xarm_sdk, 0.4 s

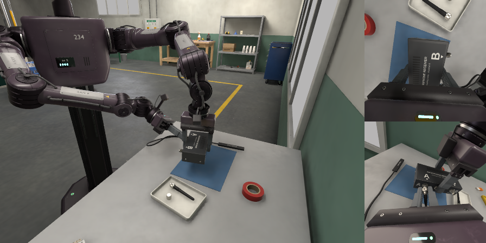R 523 306 83, 74 52 -42, 67 -61 43, 14. L 600 319 82, 0 0 -100, -67 -74 0, 75. Camera 1069 -7 457, -78 44 -44, 49 87 1
right.set_servo_cartesian([523.5, 305.9, 83.4, 134.3, -53.1, 87.0])
right.set_gripper_position(108)
left.set_servo_cartesian([600.3, 318.9, 81.7, 179.9, 0.3, -42.4])
left.set_gripper_position(578)

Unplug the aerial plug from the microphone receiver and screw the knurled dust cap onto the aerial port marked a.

right.set_servo_cartesian([522.6, 307.1, 83.8, 114.7, -38.1, 101.5])
right.set_gripper_position(224)
left.set_servo_cartesian([600.7, 319.1, 83.7, 179.8, 0.2, -42.1])
left.set_gripper_position(501)
